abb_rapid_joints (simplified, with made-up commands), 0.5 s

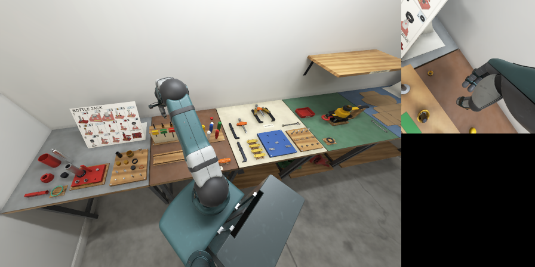R joints 20 51 78 29 0, 674 -203 172, -23 8 -97, 91 -33 -25, 24, tips 15 27 125, 22 66 126, 4 67 126. Torso joints 721. Base. Head -46 52. Camera -8 118 866, 43 -44 -79, -72 -70 0
MoveAbsJ [19.6,50.5,77.7,29.2,0.1], v10, fine, tool0;
g_MoveTo 24.0;
Set_thumb [15.1,27.3,124.7];
Set_index [21.5,66.0,125.8];
Set_middle [3.6,66.6,125.6];
Set_torso [721.4];
Set_base [0.0,0.0,0.0];
Set_head [-45.8,51.9];

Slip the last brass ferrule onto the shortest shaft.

MoveAbsJ [12.9,62.1,67.9,25.5,0.1], v300, fine, tool0;
g_MoveTo 24.5;
Set_thumb [15.3,26.8,124.7];
Set_index [21.5,66.5,125.8];
Set_middle [3.6,67.0,125.6];
Set_base [0.2,0.0,0.0];
Set_head [-45.7,52.0];
